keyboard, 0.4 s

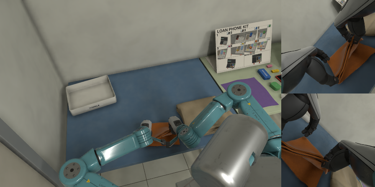R 113 894 540, -5 97 23, -20 -24 95, 2, tips 17 33 125, 22 48 125, 5 50 126. L -12 890 509, 1 100 7, -2 7 -100, 65, tips 15 -7 124, 21 -87 125, 4 -87 126. Base. Camera 1781, -4 75 66, 100 6 0

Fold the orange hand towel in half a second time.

R> d1 s1 i1 x2
